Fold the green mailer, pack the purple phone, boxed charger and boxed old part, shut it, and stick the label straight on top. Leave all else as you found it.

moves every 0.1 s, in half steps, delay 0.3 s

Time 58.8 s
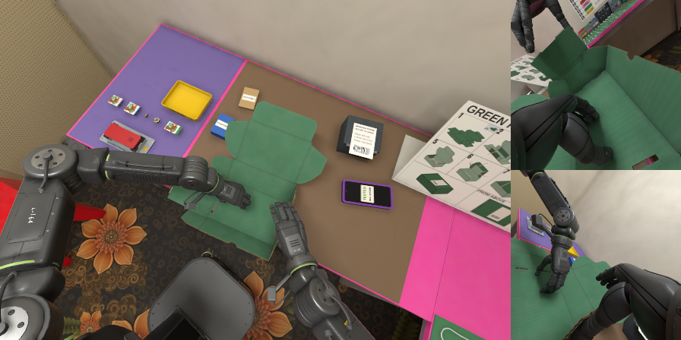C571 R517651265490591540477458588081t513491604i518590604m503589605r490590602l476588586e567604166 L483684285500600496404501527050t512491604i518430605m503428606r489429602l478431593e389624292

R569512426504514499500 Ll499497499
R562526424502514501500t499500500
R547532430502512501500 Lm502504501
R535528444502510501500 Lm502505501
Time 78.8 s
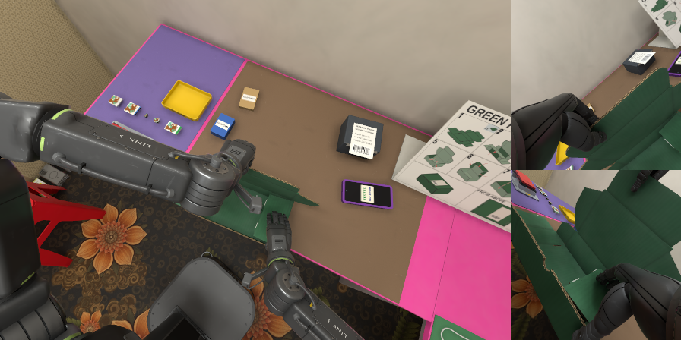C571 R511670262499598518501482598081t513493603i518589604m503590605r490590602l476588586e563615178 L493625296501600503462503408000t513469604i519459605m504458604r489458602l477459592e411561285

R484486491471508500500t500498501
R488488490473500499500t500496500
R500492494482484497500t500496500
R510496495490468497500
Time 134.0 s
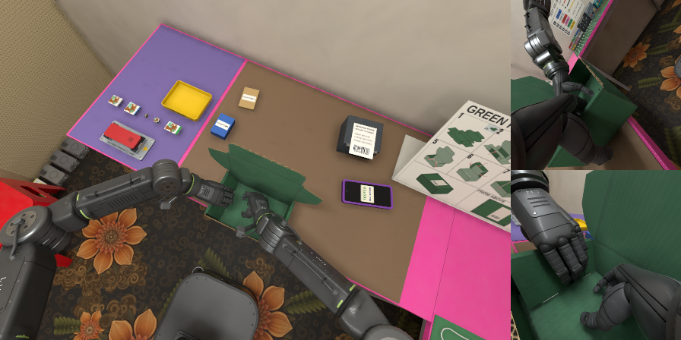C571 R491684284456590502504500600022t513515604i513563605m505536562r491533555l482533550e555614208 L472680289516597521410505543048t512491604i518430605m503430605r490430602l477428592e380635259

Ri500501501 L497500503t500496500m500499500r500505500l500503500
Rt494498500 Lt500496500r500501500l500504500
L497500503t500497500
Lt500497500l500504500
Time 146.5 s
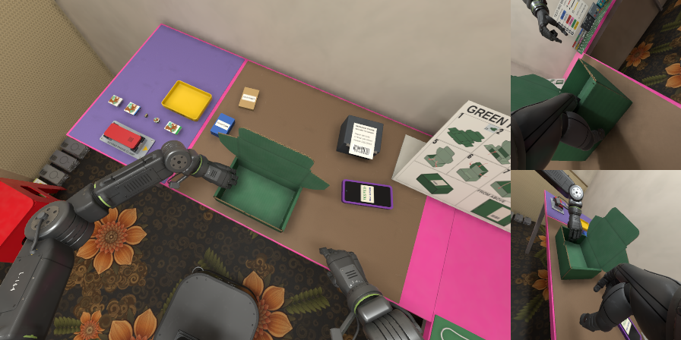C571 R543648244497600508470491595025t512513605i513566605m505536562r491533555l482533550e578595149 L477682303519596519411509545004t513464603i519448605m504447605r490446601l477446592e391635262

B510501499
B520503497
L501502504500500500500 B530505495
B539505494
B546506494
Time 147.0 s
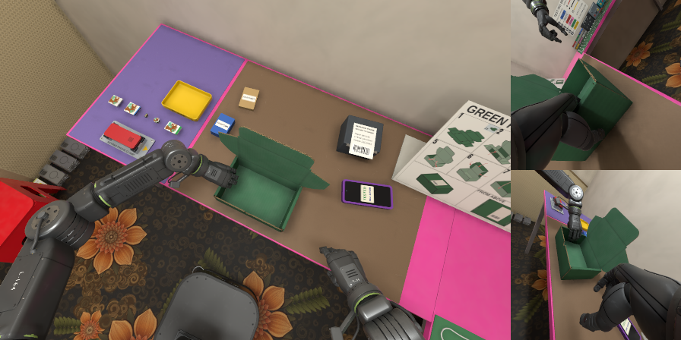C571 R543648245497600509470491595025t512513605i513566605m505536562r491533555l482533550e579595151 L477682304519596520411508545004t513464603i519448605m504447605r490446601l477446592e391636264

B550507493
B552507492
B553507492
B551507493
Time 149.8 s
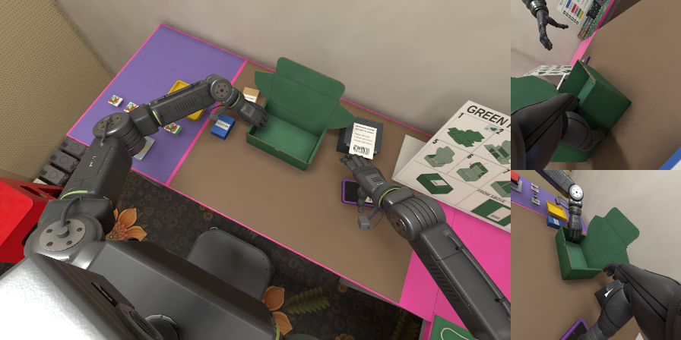C571 R563648293498600508476491597081t513470590i517609591m503609592r489609589l476600576e593595197 L500682355520596518414508550004t513464603i517448605m503447605r490446601l477447592e412635319

R521508500498508499500t500504502i500495502m500496502r500496502 Lt500502500i500498500m500497500r500496500l500497500
R523510500498510499500t500503502i500499501 L501488498t500513501i500492500m500492500r500491501l500492500
R525510499498512499500t500501500i500495502m500496501 L501474498t500516501i500490500m500491500r500489501l501491500
R529512500498512499500t500494496i501500500m500499500 L501454498i501493500m500494500r500493501
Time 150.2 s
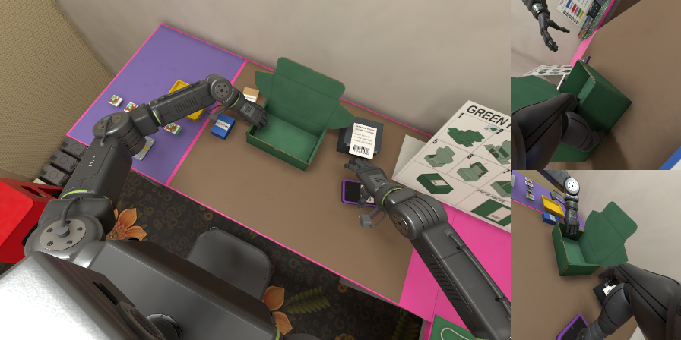C571 R566650293498600507480492598081t513482600i517594601m503595603r489595599l477592583e593596196 L500682356520596518414508550009t513467603i517445606m503445605r490444601l477445592e412635319

R531512501498512499500t500501500 L501432496i501498500r500498500l500497499
R531514501496512499500i500502499l499503498 L504416495t500504501r500502500
R533514501496514499500t501505502 L502410494
R533514501496514499500t500502501 L490418493498492499500t500501500
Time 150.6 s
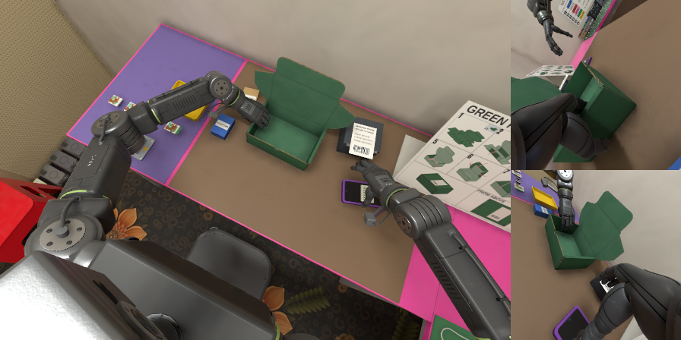C571 R571652293498600506487494599081t513483600i517590603m503592604r489594600l477590584e593596196 L501678356520596518414508550032t513481604i517436606m503437605r490434602l477436592e412634320

R533514501498514499500l500500499 L472434488494478500500
R531512501498512499500 L455454483490468499500
R529512500498512499500 L443468481487462501500e429480488
R527512501497512497500 L437478480487460501500e424480482
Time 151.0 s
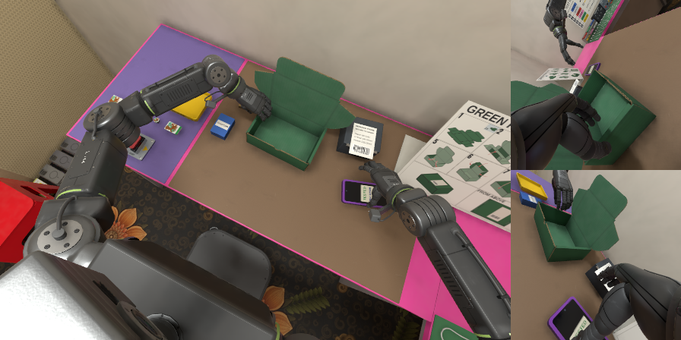C571 R578655294499600504495496600081t513486601i517592602m503593603r489594600l476592583e593597196 L501662355520596519413508549035t513485605i518437606m503437605r490436602l477435591e410628322

R525512501497510497500 L437482480487458501500e425480478
R525510501498510499500 L438484478485458500500
R523508500498508499500 L438484478485458500500
R519508499498508499500 L438484478485458500500
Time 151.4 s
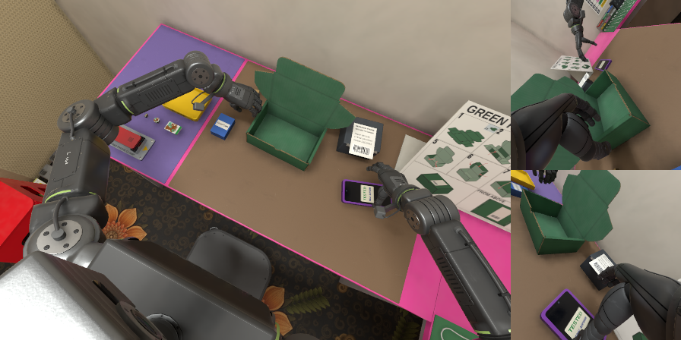C571 R584657294499600502503498600081t513486601i517592602m503593603r489594600l477590585e593597197 L491655352515597516404510527035t513484604i518437606m503437605r490436602l477435591e397624320

R516506501498508499500 L437482480487458501500
R513506499 L437482480487458501500
R513504499500506500500 L437484480487458501500
R511504499 L441484481487462501500
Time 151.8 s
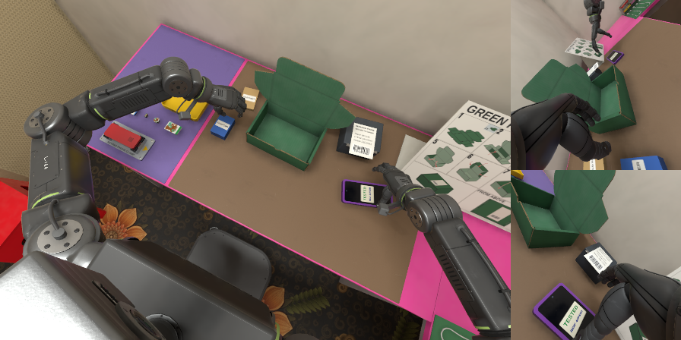C571 R588659294500600501508499600081t513486601i517592602m503593603r489594600l477590585e594598198 L480653348512599512401512499035t513484604i518437606m503437605r490436602l477435591e384621315

R509502498501504498500 L449486483489466501500
R506502500 L460488486492474500500
R504502499498502499500 L474492490494482500500
L483496493496490501500
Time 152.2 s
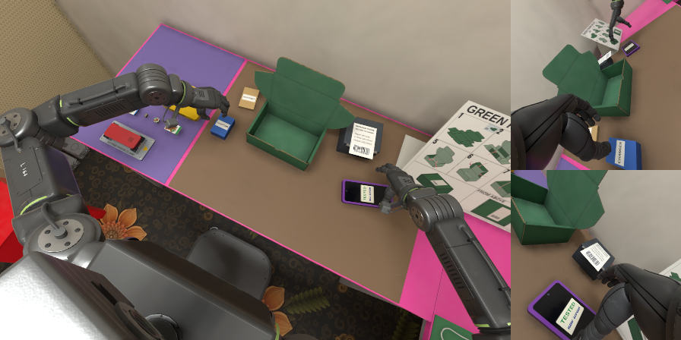C571 R591660295499600500512500599081t513486601i517592602m503593603r489594600l477590585e594598199 L469650344509599507404510472035t513484604i518437606m503437605r490436602l477435591e373616308

hold
R501498498 L497498497500498500500
hold
hold
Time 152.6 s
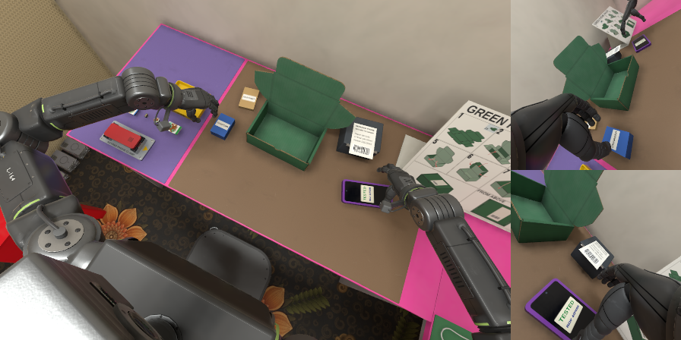C571 R592661295500600499513501599081t513486601i517592602m503593603r489594600l477590585e594598199 L463648342508600504409509459035t513484604i518437606m503437605r490436602l477435591e369613305

hold
hold
L498500499
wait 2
R498526499
R498554499
R498576499
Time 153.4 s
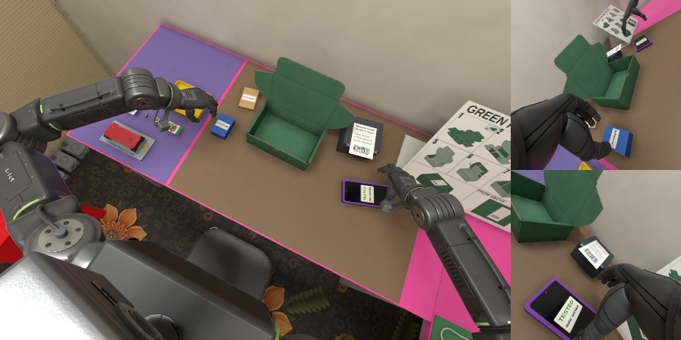C571 R592661295500600499513501599081t513486601i517592602m503593603r489594600l477590585e594598199 L463648342508600504409509459035t513484604i518437606m503437605r490436602l477435591e368613304

R498580499
R498576499
R499568498
R499552498
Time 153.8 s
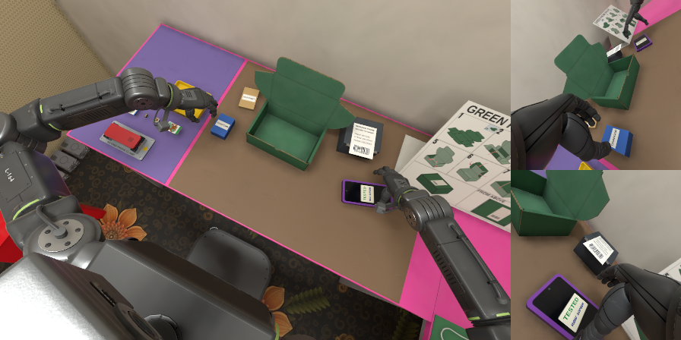C571 R592669295500600499513501599081t513486601i517592602m503593603r489594600l477590585e594600201 L463648342508600504409509459035t513484604i518437606m503437605r490436602l477435591e368613304

R499538498
R499520498
R499508498
hold
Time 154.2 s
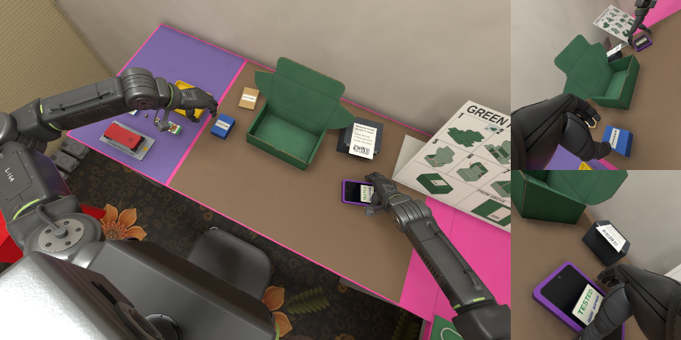C571 R592682295500600499513501599081t513486601i517592602m503593603r489594600l477590585e594604205 L463648342508600504409509459035t513484604i518437606m503437605r490436602l477435591e368613304

hold
hold
hold
R500498500
hold
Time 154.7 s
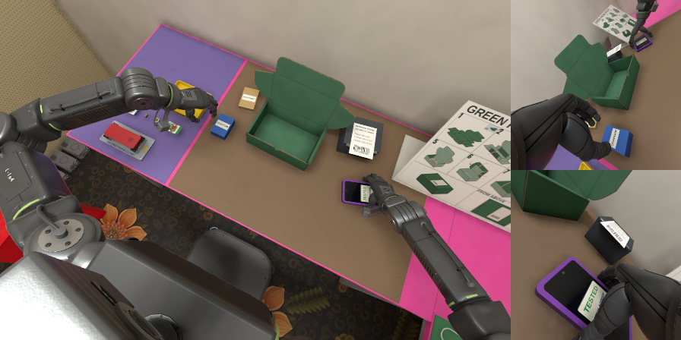C571 R592685295500600499513501599081t513486601i517592602m503593603r489594600l477590585e594605206 L463648342508600504409509459035t513484604i518437606m503437605r490436602l477435591e368613304

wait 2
Rt500503502i500500501m500498502r500498501l500497502
Rt500505502i500498502m500496502r500496502l500495503
Rt500506503i500495503m500496502r500496502
R499498498t500506502i500493503m500494501r500496501l500497502
Ri500494502r500496500l500499500
Rm500495500r500495500
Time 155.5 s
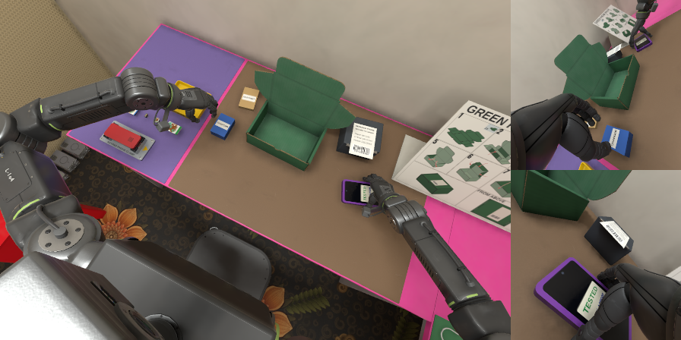C571 R592685295500600499513501599081t513487602i517593603m503592604r489592601l477587586e594605206 L463648342508600504409509459035t513484604i518437606m503437605r490436602l477435591e368613304

Rt500503500i501500500m500495500r500495500l500496502
Rt500501500i500501500m500495500r500494500l500495502
Rm500495500r500494500l500495502
Rt500506501i500498500m500499500r500499500l500501500
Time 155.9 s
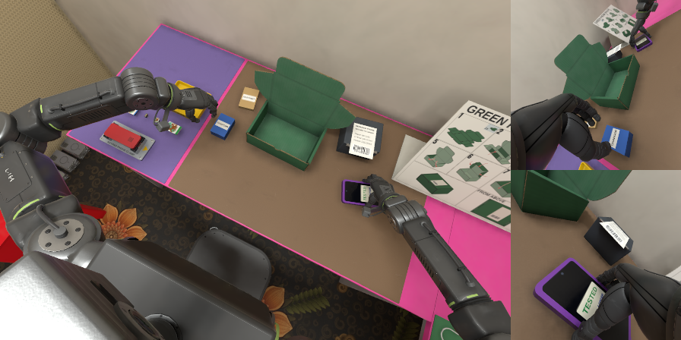C571 R592684295500600500513500599081t513492604i517586605m503586605r490585602l477582589e594605206 L463648342508600504409509459035t513484604i518437606m503437605r490436602l477435591e368613304

Rt500515503i500494502m500496501r500497501
Rt500525503i500490503m500494501r500496501
Rt500526502i500489503m500492501
R500500500
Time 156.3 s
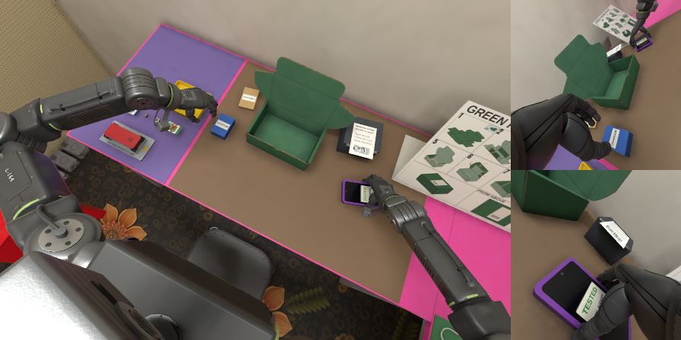C571 R592684295500600500513500599079t513493604i517585605m503584605r489583602l477579590e594605206 L463648342508600504409509459035t513484604i518437606m503437605r490436602l477435591e368613304

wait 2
R500482500
R500462500
R498434499
R496414499 L497498497
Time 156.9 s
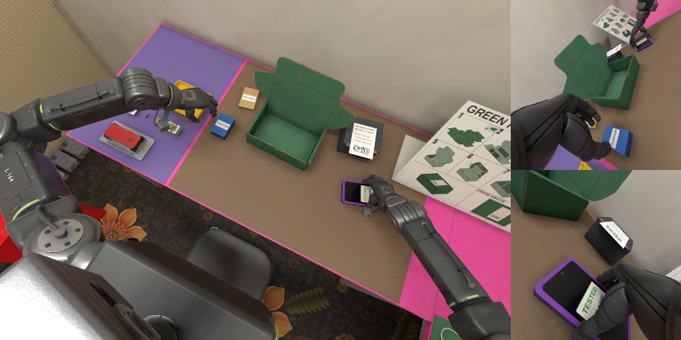C571 R592684295500600500513500599076t513495605i518585606m503583606r489583602l477580590e594605206 L463648342508600504409509459035t513484604i518437606m503437605r490436602l477435591e368613304

R489398503500502500500
R475396514500504500500
R447418533500510500500e499468525
R418448553500514500500e498472566
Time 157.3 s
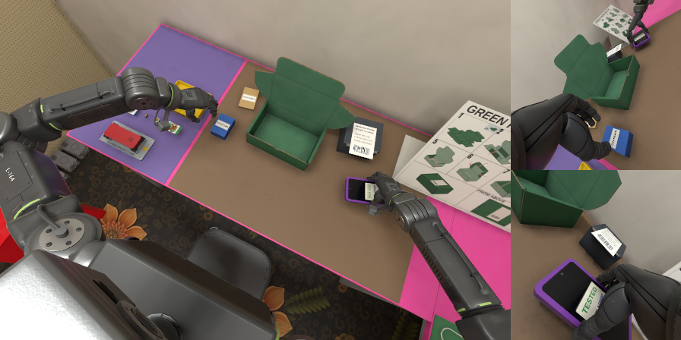C571 R592675295500600500513500599076t513495605i518585606m503583606r489583602l477580590e594602203 L463648342508600504409509459035t513484604i518437606m503437605r490436602l477435591e368613304

R400470565500516500500e495474588
R393480567500516500500e488478601
R393484567500516500500 Le503498503
R394484565501516498500
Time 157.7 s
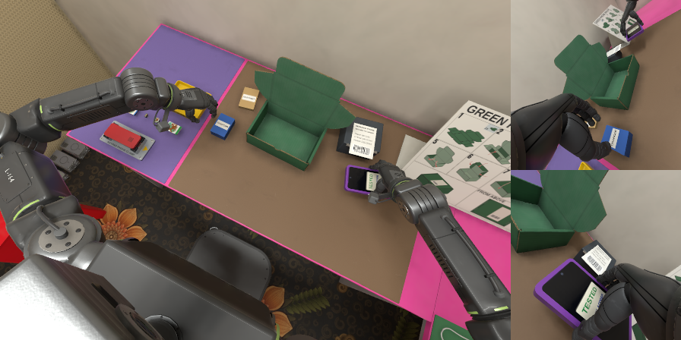C571 R584660300500600500519500598076t513495605i518585606m503583606r489583602l477580590e594597206 L463648342508600504409509459035t513484604i518437606m503437605r490436602l477435591e368613304

R393486567502516499500
R391492566502516501500
R391498566502514501500
R394502565502514501500e436500613
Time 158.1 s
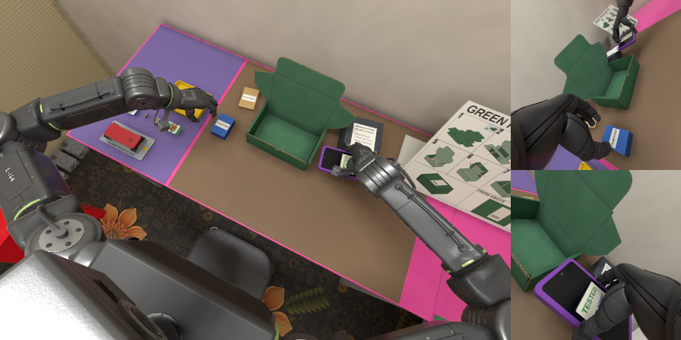C571 R565657313500600499529501596076t513495605i518585606m503583606r489583602l477580590e591593225 L463648342508600504409509459035t513484604i518437606m503437605r490436602l477435591e368613304

R394504565502514501500e427504610
R397502562502514501500e424504599
R407504554500512500500e426510585
R424502547500510500500e432510568
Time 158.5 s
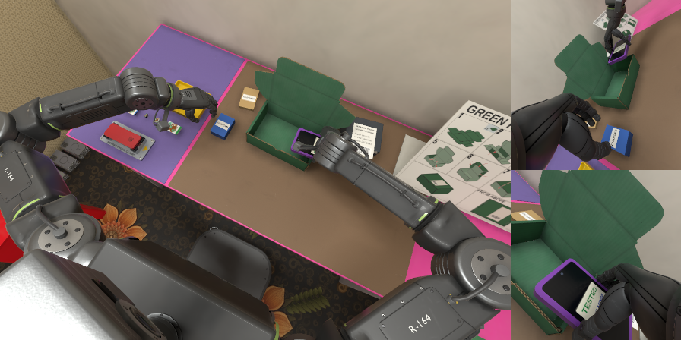C571 R545657326500600499538501592076t513495605i518585606m503583606r489583602l477580590e581593246 L462648342508600504409509459035t513484604i518437606m503437605r490436602l477435591e368613304

R445500532502506501500e446506549
R465500521502504501500
R483498508t499524501i499489502r501495501
hold
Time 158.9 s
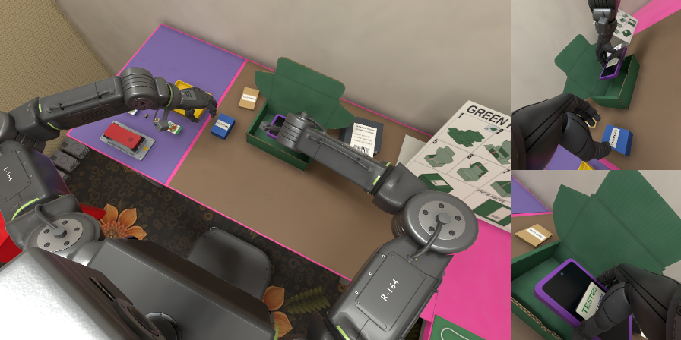C571 R529658335500600499545501589076t513495605i518585606m503583606r489583602l477580590e568594262 L462648342508600504409509459035t513484604i518437606m503437605r490436602l477435591e368612304

hold
R501498498
hold
R502502501
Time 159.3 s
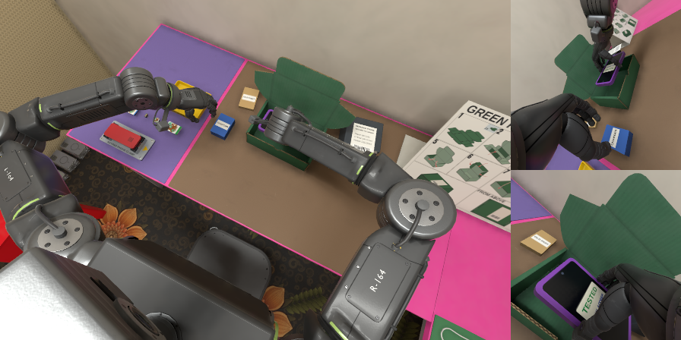C571 R523658339500600499547501588076t513496605i517585606m503584606r489583602l477580590e563594265 L462648342508600504409509459035t513484604i518437606m503437605r490436602l477435591e368613304

R507524506
R508550515
R510570517
R508578517
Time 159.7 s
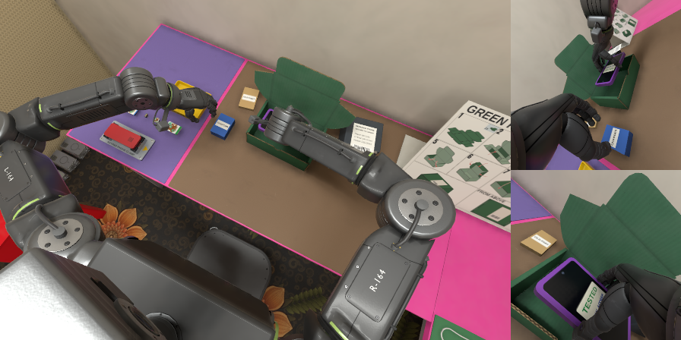C571 R523659340500600500547500588076t513496605i517585606m503584606r489583602l477580590e563594266 L462648342508600504409509459035t513484604i518437606m503437605r490436602l477435591e368613304

R507578510e484548512
R505572504e485540510
R502554499
R502538499t498523502m501493500r501496501
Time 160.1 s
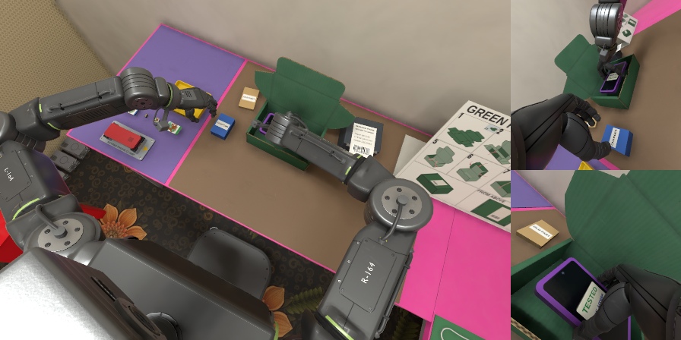C571 R524672343500600499547501588076t513496605i517585606m503584606r489583602l477580590e561602268 L462648342508600504409509459035t513484604i518437606m503437605r490436602l477435591e368613304

R501524498
R501518498
R501510496
hold
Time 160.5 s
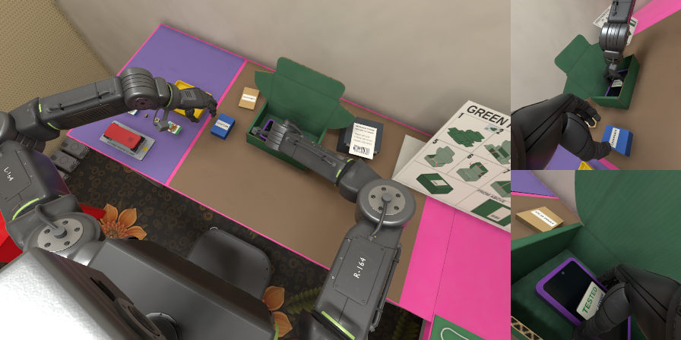C571 R525682344500600499547501588076t513496605i517585606m504584606r490584602l477580590e559608269 L462648342508600504409509459035t513484604i518437606m503437605r490436602l477435591e368612304

hold
R501500498t499518502i500491502m500495500r500497500
Rt500506501i500497501m500498500r500499500l500501500
Rt500499500i500501500m500501500r500501500
Rt500499500i500501500m500501500r500501500
Rt500499500i500501500m500502500r500502500l500502499
Rt500499499i500502499m500503500r500503500l500503499
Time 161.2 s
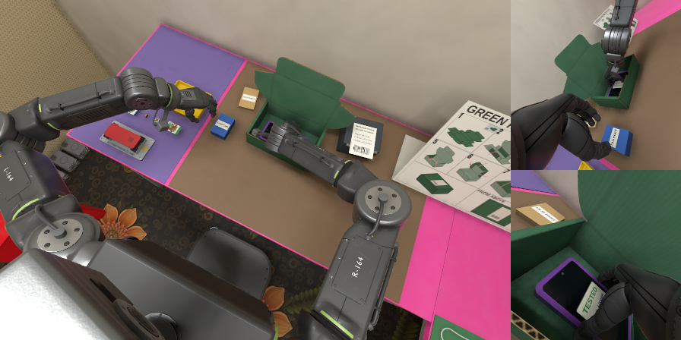C571 R525684344500600500547500588078t512495605i518586605m504584605r490584602l477580590e559610269 L462648342508600504409509459035t513484604i518437606m503437605r490436602l477435591e368612304

Rt500496498i500507497m500506499r500506499l500506497
Rt500494497i500506497m500507498r500506499l500505497
Rt500495498i500503498r500504499
Rm500502499l500503498
Ri500499500l499504498
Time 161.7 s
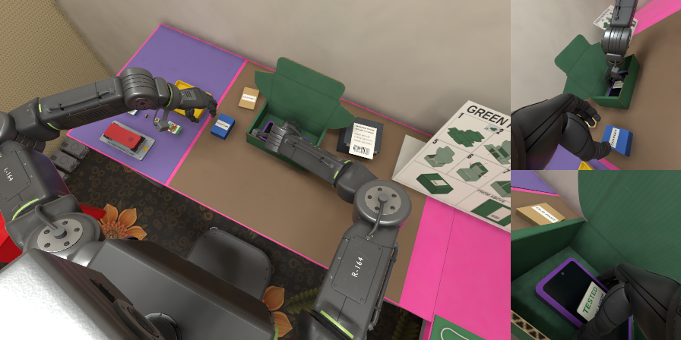C571 R525684344500600500547500588081t513491603i518590603m504589605r490589602l477584588e559610269 L462648342508600504409509459035t513484604i518437606m503437605r490436602l477435591e368612304

hold
hold
Rl499503498
hold
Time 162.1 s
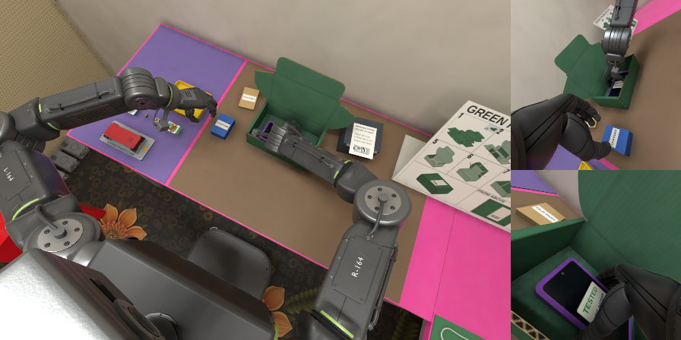C571 R525684344500600500547500588081t512487602i518591602m504593604r489592601l477586587e559610269 L462648342508600504409509459035t513484604i518437606m503437605r490436602l477435591e368612304

hold
Rl500503498
hold
R501500496l500502499
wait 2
R501498496
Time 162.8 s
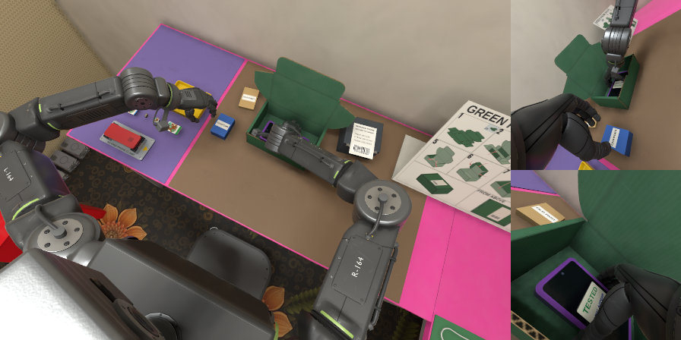C571 R525684344500600500547500588081t512487602i518591602m504593604r489592601l476591584e559610269 L462648342508600504409509459035t513484604i518437606m503437605r490436602l477435591e368612304

Rl500499500
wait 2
Lt500506501i500492500m500497500
Lt500521500i500476496m500486499r500492500l500496500
Rl500500501 Lt499535494i500465491m500469495r500480499l499486498
Lt498536488i500462485m500462489r500464492l498473491
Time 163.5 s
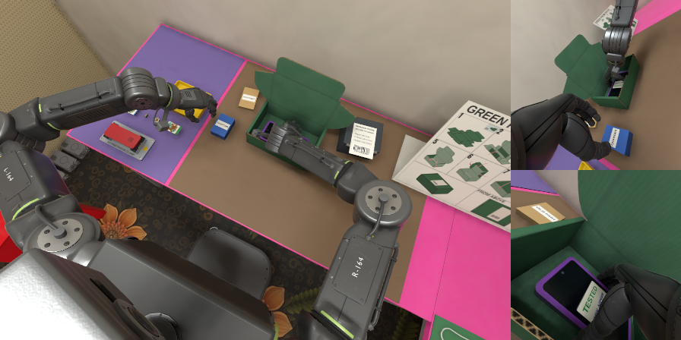C571 R525684344500600500547500588081t512487602i518591602m504593604r489592601l476590584e559610269 L462648342508600504409509459035t513484604i518437606m503437605r490436602l477435591e368612304

Lt499526486m500467486r500464488l498470485
Lt500515489i500487492l498475481
Lt502507493l500486486
Lt501503497r500494495
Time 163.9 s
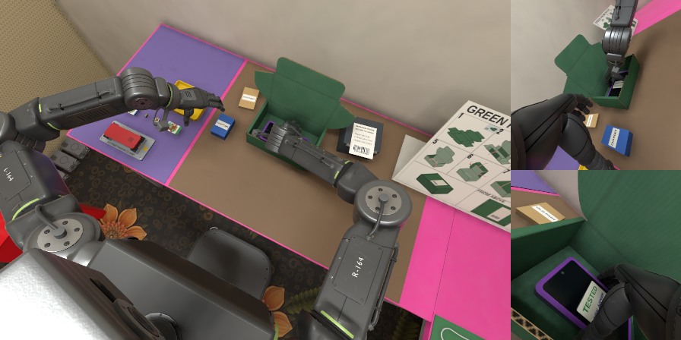C571 R525684344500600500547500588081t512487602i518591602m504593604r489592601l476590584e559610269 L462648342508600504409509459081t511521598i518397595m503402599r489409599l475415587e368612304

R501494498 Lt501498501i500505503m500503502r500503503l502504504
R501474496 L504500501500508500500t500492507i500511508m500509507r500510507l501510509
R499450496 L505504504499514502500t500489509i500513509m500511509r500512509l501511510
R500432494e509460496 L508508507499522502500t500490507i500512508m500511508r500513508l500510508
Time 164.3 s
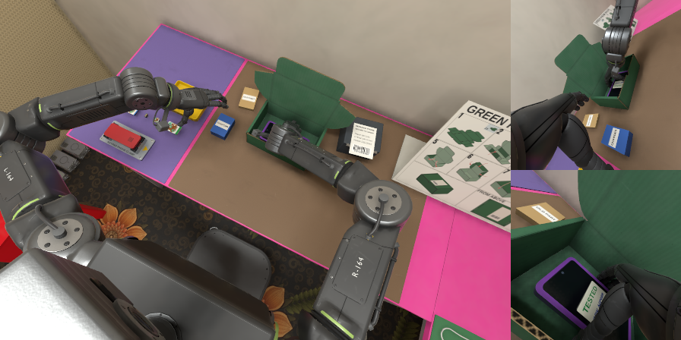C571 R525684344500600500547500588081t512487602i518591602m504593604r489592601l476590585e559610269 L462648342508600504409509459081t513531589i518390590m503390591r489391589l475398573e368612304

R498426491e507454496 L510510509501528504500t500493504i500512507m500512507r500512506l500508505e511506512
R496420486e510450493 L511512512501532504500t500495503i500511506m500512506r500513504e525516520
R496416478500498500500 L513512512501534504500t500495503i500511504m500511504r500510502l500502501
R512420458500488500500 L513512514501534504500t500494503i500504502m500510502r500504500
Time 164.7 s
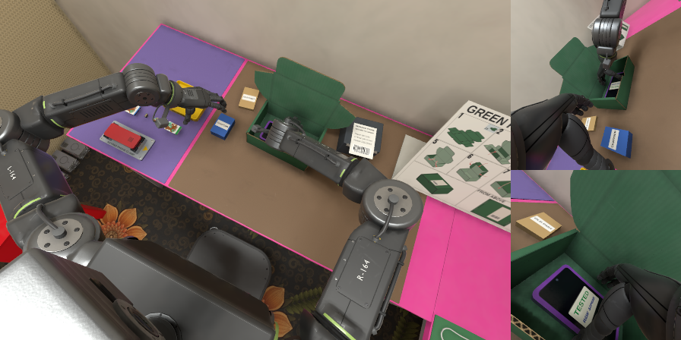C571 R524675343500600500547500588081t512487602i518591602m504593604r489592601l476590585e560606268 L463649343507600502406508468081t513520598i518404600m503402600r490405599l476411585e369613305

R533430437502478499500 L513510514501534502500t500493503i500503500m500504500r500502500
R555450418502468499500 L513512512501534502500t500494502i500502500m500503500
R570466410504462501500e589476395 L513512512501534504500i500504500l500496498
R577476406504458501500e587482377 L513512512501534504500t500497501i500500499
